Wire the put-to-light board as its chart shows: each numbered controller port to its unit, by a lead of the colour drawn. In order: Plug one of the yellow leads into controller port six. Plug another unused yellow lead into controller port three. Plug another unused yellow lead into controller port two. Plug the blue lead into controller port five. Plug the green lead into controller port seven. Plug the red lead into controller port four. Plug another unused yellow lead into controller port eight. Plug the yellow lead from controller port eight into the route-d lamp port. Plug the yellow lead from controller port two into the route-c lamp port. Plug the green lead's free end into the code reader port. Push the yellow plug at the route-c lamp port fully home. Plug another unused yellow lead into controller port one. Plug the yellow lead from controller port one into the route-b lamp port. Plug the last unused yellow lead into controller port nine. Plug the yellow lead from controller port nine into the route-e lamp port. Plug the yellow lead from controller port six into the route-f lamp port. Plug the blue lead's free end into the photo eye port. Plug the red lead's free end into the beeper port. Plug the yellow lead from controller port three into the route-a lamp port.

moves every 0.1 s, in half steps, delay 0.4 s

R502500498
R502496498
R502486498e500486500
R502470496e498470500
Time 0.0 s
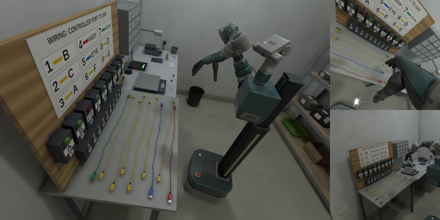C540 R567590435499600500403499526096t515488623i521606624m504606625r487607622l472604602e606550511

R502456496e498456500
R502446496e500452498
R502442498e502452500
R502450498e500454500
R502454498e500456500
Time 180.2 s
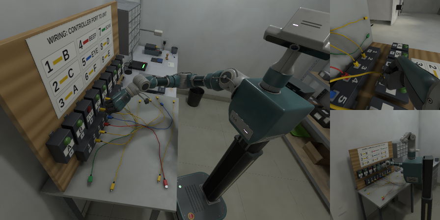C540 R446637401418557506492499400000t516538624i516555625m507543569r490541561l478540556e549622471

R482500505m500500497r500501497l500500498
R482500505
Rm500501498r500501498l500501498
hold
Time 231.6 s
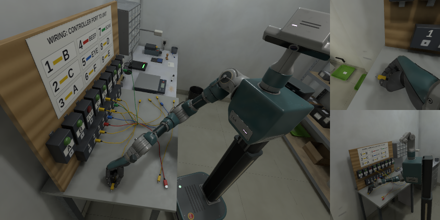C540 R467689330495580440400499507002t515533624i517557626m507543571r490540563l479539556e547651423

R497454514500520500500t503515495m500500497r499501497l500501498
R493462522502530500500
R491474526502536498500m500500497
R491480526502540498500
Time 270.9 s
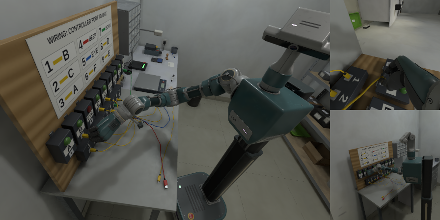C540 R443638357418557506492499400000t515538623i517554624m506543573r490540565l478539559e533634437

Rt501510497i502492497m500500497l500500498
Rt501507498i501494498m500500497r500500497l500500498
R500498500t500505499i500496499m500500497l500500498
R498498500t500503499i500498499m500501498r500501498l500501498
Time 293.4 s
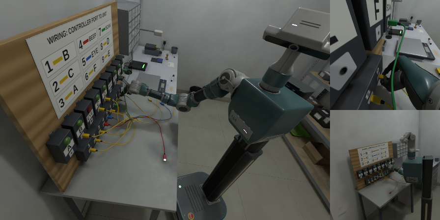C540 R447673483444582506511500599002t514535623i516559626m507544566r490542558l478540553e554647446

R546456498498502498500t500500501m500500502e527504519
R560452495496504496500t500502500m500500502r500500502e531504520
R578454496491510490500t500503500e529504516
R588462495485516483500t500503499e521504509
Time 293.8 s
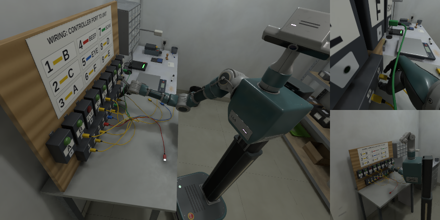C540 R448671482444582506511500599020t515522625i515571625m506544572r490541563l479539559e556648447

R582470498481518479500r500499501e504500506
R568478498481518477500
R552486501485512477500
R540492502489506477500t499500500
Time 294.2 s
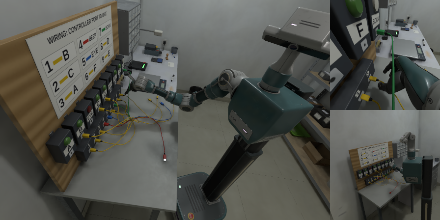C540 R461662482447585506516503599018t516523625i515569626m506543574r490541565l479539560e562649450

R528496503493500480500
R520498503495498486500
hold
R506498500
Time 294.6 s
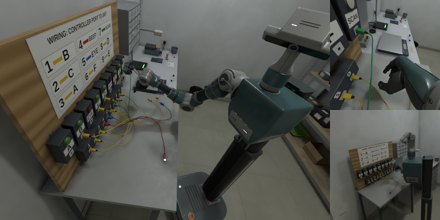C540 R473659482459591501526511596016t516525624i515569626m506544574r490540566l479539560e562649451

hold
hold
hold
hold
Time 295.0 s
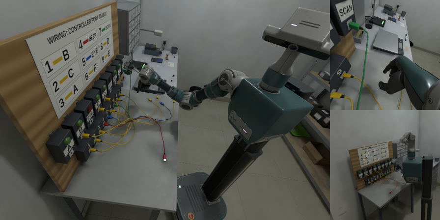C540 R478659483469595497527512596016t515525624i515569626m506544574r490540566l479539560e561647452

R504500500500498498500
R512506497502490496500
R522514497502480494500e526510503
R534520498503470490500e540516500
R544522500505460486500e552520499
R556524501509452483500e566522501
R566524504511446481500e580522502
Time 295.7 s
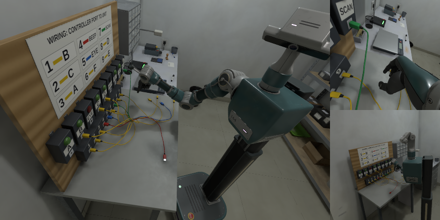C540 R479660483471596496523511597016t515525624i515569626m506544574r490540566l479539560e563648453

R579520510515442479500e590518503
R587512515521438477500e598512503
R593502521525438477500e604506502
R595492523529440474500e604498502
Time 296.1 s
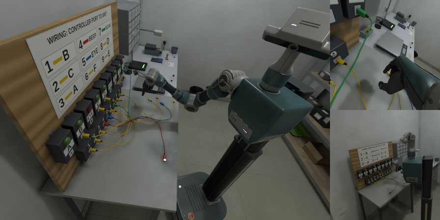C540 R489665483482598493495506600016t515525624i515569626m506544574r490540566l479539560e576653453

R595484525533442474500e602492501
R589476525535446474500e596486501
R581470524533452474500e588482501
R569468520531460476500e574478502
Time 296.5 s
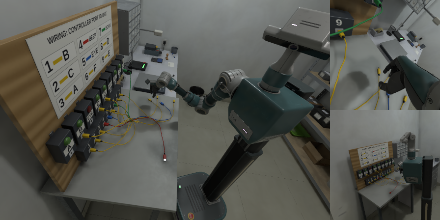C540 R507667488499600504454496589016t515525624i515569626m506544574r490540566l479539560e597654454

R557470515527466481500e562480501
R541474510521474485500e546484502
R526482507515484489500e530488500
R512490503e514492501
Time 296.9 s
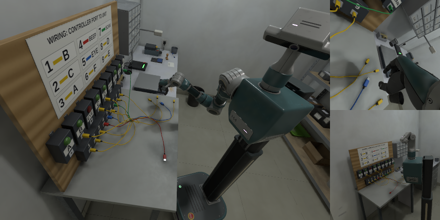C540 R525661494511595529424489564016t515525624i515569626m506544574r490540566l479539560e615651454

R504496500504498498500e504498502
hold
hold
hold
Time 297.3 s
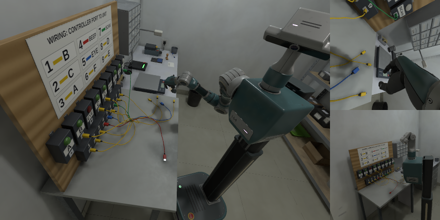C540 R533657497514589544414489549016t515525624i515569626m506544574r490540566l479539560e623648454

hold
hold
R498500496
hold
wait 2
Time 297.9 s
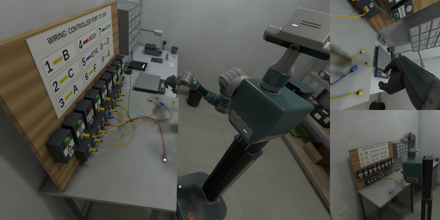C540 R533656497514588545413489549016t515525624i515569626m506544574r490540566l479539560e623648454

R506510500504496500500
R514522501508490498500
R524536503512484495500
R528542503512478495500
R530548504510470495500
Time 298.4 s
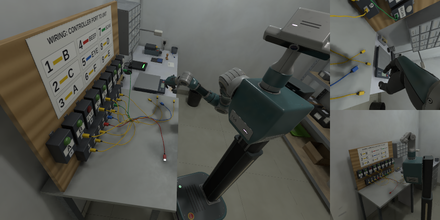C540 R533656497514588545413489549016t515525624i515569626m506544574r490540566l479539560e622648454

R530550504508466496500
R536550506514470493500
R538548506522476491500
R534540504525482489500
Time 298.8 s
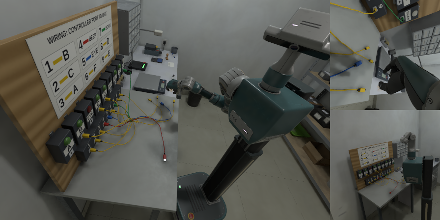C540 R538665499509584554406488533016t515525624i515569626m506544574r490540566l479539560e636644449

R526532501523484489500
R516526499519486489500
R508526498513488489500
R500520498508492492500
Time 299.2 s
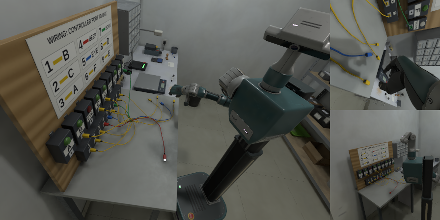C540 R545674501503575566401492515016t515525624i515569626m506544574r490540566l479539560e647637445

R498514498504494494500
hold
R498504496502498498500
hold
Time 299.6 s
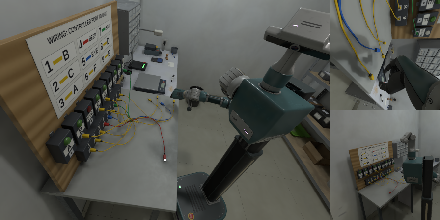C540 R548679501503568573400498505016t515525624i515569626m506544574r490540566l479539560e649636443

hold
R500500498
hold
hold
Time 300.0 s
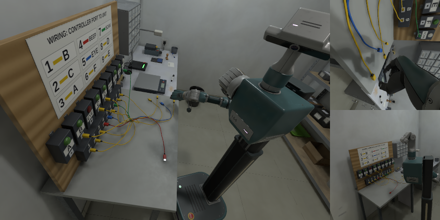C540 R547681501502567574400500504016t515525624i515569626m506544574r490540566l479539560e649636443

hold
R498510508
R499522516502504500500
R497530520
R499532514500504500500
R498526508
R500520502
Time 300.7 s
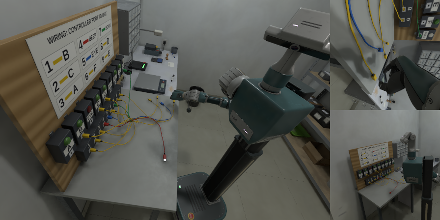C540 R547683503503567574400499505016t515525624i515569626m506544574r490540566l479539560e648637443

R500514498
R498508498
R498504498
hold
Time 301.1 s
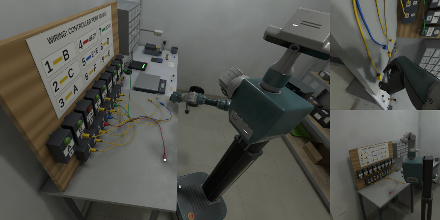C540 R547688505504567574400500506016t515525624i515569626m506544574r490540566l479539560e646640442

R500502498
hold
hold
hold
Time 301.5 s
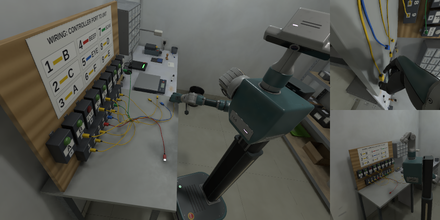C540 R547690505504567574400499506016t515525624i515569626m506544574r490540566l479539560e645641441

Rt500505500i500494500
hold
Ri500494500
Rt500504500i500494500
Rt500504500i500494500
Ri501493500
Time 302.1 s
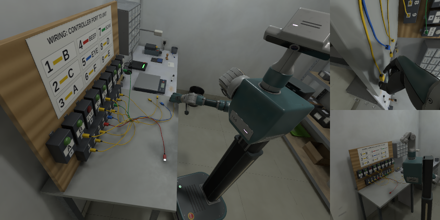C540 R547690505504567574400499506013t515527624i515566626m506544574r490540566l479539560e645641441

Rt500504500i501493500
Rt500503499i501495498
Rt501509497i502490496m500500498r500500498l500500498
Rt502515495i503486494m500500497r500500497l501500497
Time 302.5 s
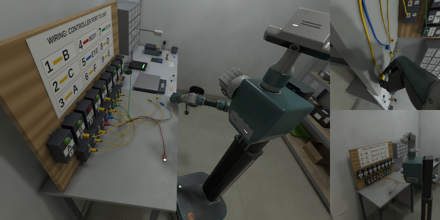C540 R547690505504567574400499506004t515532624i516559626m506544574r490540566l479539560e645641441

hold
Rt502515495i502486494m500500497r500500497l501501497
R500492498m500500497r500500497
R500478498m500500497l500500498
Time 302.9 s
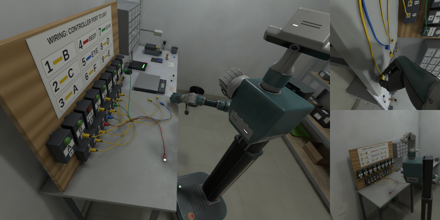C540 R547690505504567574400499506003t515532624i516557626m506544573r490540565l479539559e645641441

R490460495500496500500t502514496m500500497r500500497l500500498
R475448487500488500500
R455444478502482496500m500500497r500501497l500501498
R432446470504478492500
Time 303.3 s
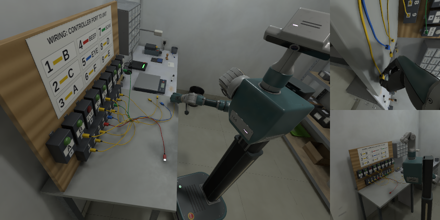C540 R548689505504567574400500506002t515533624i517557625m506544569r490540561l479540555e646640442

R418452462505478486500i502486495m500500497l500501498
R412454461507480482500r499501499
R412456461507484480500e408492585
R410454463507488478500m500501498r499501499l500501499
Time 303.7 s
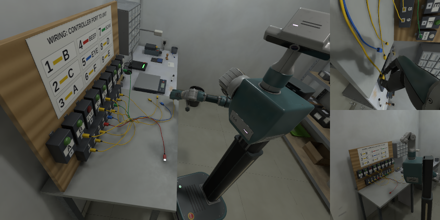C540 R543680503500567575400500499002t515533624i517557625m506544567r491540559l479540553e646636449

R412454463505488478500
R412454461503486478500
R414454461499482480500r500501499
R416452462495476484500
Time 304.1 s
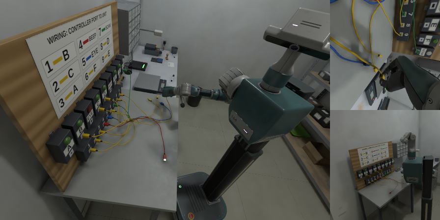C540 R523669495497563577402514485002t515533624i517557626m506544564r490542557l478541552e627634469

R422454464491470490500
R430456466490466495500
R440462471488462501500
R451466475486462505500
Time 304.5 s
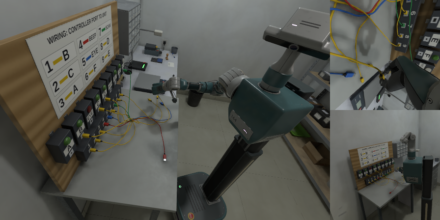C540 R505660488498563578408528475002t515533624i517557626m506545562r490542556l478542551e603629481

R459470478486462507500
R461472480486462507500
R465474484488462509500
R465476484489462511500
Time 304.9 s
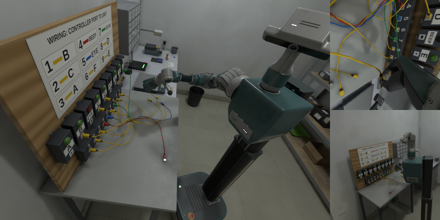C540 R490652481481568571418528451002t515533624i517557626m506545562r490543556l478542551e594623485

R467476484489462511500
R467476484488462509500
R467476484490462509500
R467476484491462511500t503514496
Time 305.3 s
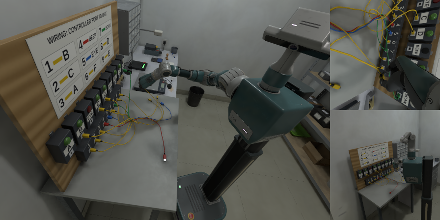C540 R481646477461572557433519429002t515533624i517557626m506545562r490543556l478542551e592619487

R465476482491462511500
R463476482490462509500
R457474482492462508500
R453474480494462508500
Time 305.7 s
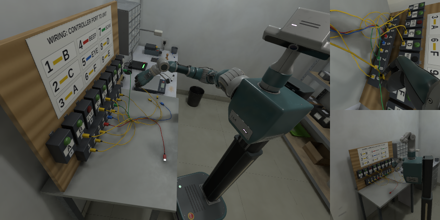C540 R473642474443573539453510412002t515533624i517557626m506545562r490543556l478542551e589616489

R449480483494466506500
R445492487496476504500
R450502495498486502500
R462506498500494502500e458478494
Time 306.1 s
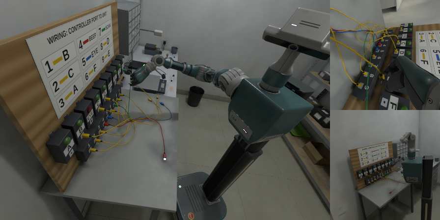C540 R464637470431570518477502403002t516533624i517557626m506545562r490543556l478542551e579613489

R478504501
R490504501
R496502498
R500502498
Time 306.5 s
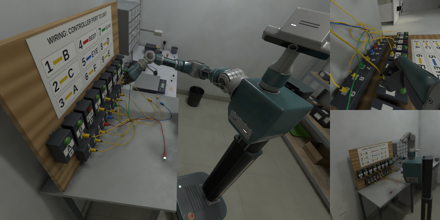C540 R453636467428569505493500400002t516534624i517557626m506545562r490543556l478542551e567607488

hold
R502500498
R502498498
hold
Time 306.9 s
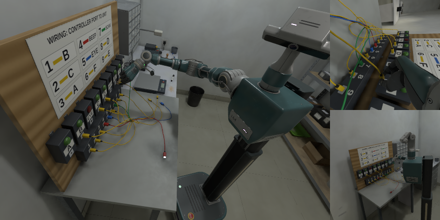C540 R450637467427569505493500400002t516534624i517557626m506545562r490543556l478542551e565606487

hold
hold
hold
R508496500
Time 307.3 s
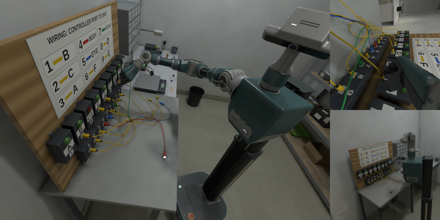C540 R450637467427569505493500400002t516534624i517557626m506545562r490543556l478542551e565607487

hold
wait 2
R498498496
R492498496500502500500
R488498499
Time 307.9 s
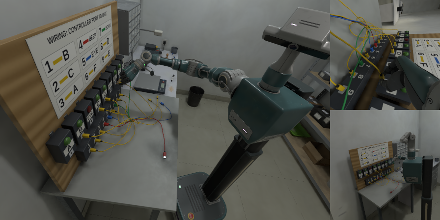C540 R450637467427569505493500400002t516534624i517557626m506545562r490543556l478542551e565607487

R488498499
R492498500
R496498498
R498498500
R498498500
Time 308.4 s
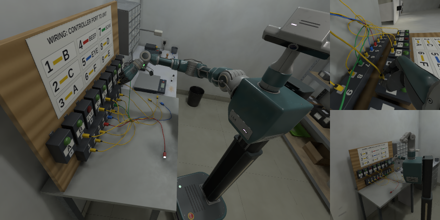C540 R448637467428569505492500400002t516534624i517557626m506545562r490543556l478542551e564606487

hold
hold
hold
R498498500t501521492i503479491m500500501
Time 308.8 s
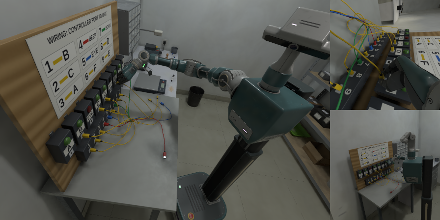C540 R447637467428569505492500400002t517534624i517557626m506545562r490543556l478542551e562607486

R496498500t502523491i504477490
R496498500t502524490i503476489
R496500500
R496498502m500500499
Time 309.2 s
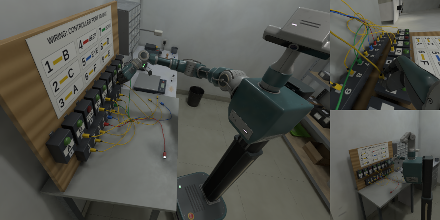C540 R446637467428569505492499400002t517534624i517557626m506545562r490543556l478542551e561607486

R496498502t501522491
hold
hold
R494500502t502528488i506470485
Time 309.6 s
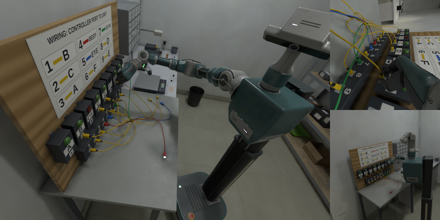C540 R446637467428569505492499400001t517535624i516557626m506545563r490543556l478542551e561607485

R494500504t502530487i506469484
R492500504t502530486
R490500505
hold
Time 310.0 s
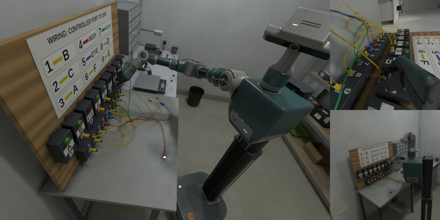C540 R446637467428569505493499400001t517535624i516557626m506545562r490543556l478542551e560607485

R492500504
hold
hold
R490500505t501529487i507468483
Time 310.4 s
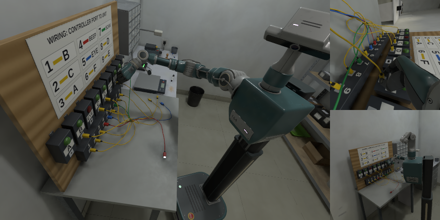C540 R445637467428569505493499400001t517535624i516557626m506545562r490543556l478542551e560607485

R488502507
R488502507
R486502507
hold
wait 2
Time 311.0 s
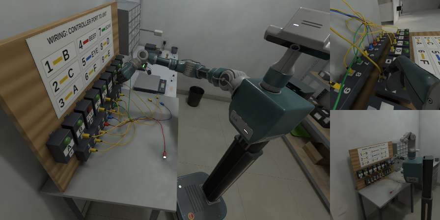C540 R445637468428569504493499400001t517535624i516558626m506545562r490543556l478542551e559607484

hold
R490500507
R488500507t500528487
hold
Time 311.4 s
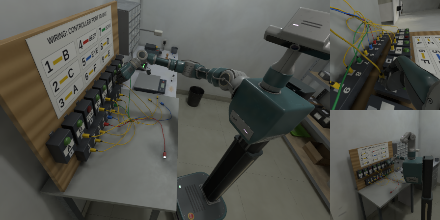C540 R444637468428569504493499400001t517536624i516558626m506545562r490543556l478542551e558608484

Rt502529487i507467483
hold
hold
R496498502500502500500t500515494i503482493
R502498498500500500500t499500500i500499500
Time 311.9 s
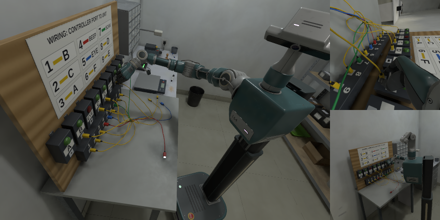C540 R444637468428569504493499400001t517536624i516558626m506545562r490543556l478542551e558608484

R502498498t500499500i500501500
Rt500499500i500501500
Rt500498500i500501500
R504494498t500497500i500502500
R514482497t499491500i499509499m500499504r500500503l500498503e511482511
R528468497t499493500r500499503l500498504e523476519
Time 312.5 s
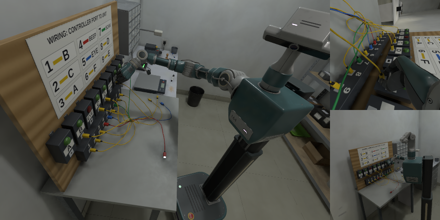C540 R444637468428569504494499400004t517534624i516560626m506545562r490543556l478542551e559607484

R548456499502500498500i500506499m500499508r500498507l501498507e537484520
R562456507502502496500m500500504r500499504l500500504
R577478520506504492500t499500500r500500504l500500503
R588508535509504487500i500499500m500500502r500500502l500500502
